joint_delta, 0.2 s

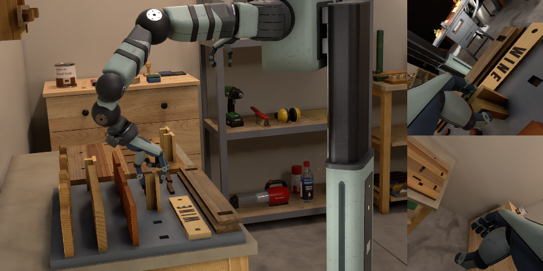R joints 149 77 33 118 52 6 -64, 467 -350 275, 1 0 -100, 98 18 1, 50, tips 13 8 105, 18 71 106, 3 71 105, -10 72 102. L joints 96 37 -49 67 -69 -53 -148, 260 522 98, 0 0 -100, 77 64 0, 30, tips 13 -17 105, 20 -60 105, 5 -60 106, -8 -34 55. Torso joints 831. Base. Camera -515 1731 540, 45 -86 -23, -89 -45 -5

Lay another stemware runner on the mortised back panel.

Rt500500500i500500500m500499500 L500500500500500500500483t501482495i499508498m499508497r500500498 B500500500
